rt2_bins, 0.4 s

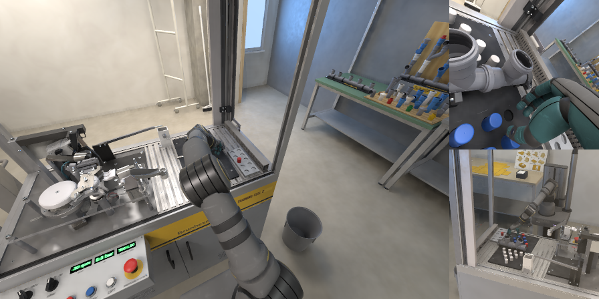R 610 -105 47, 2 -1 -100, 51 -86 2, 26, tips 12 20 104, 18 59 105, 3 59 105. Base. Camera 17 123 619, 69 -33 -65, -43 -90 0

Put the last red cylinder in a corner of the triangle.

0 97 66 131 130 132 138 174 128 128 128 128 128 128 128 128 128 128 128 128
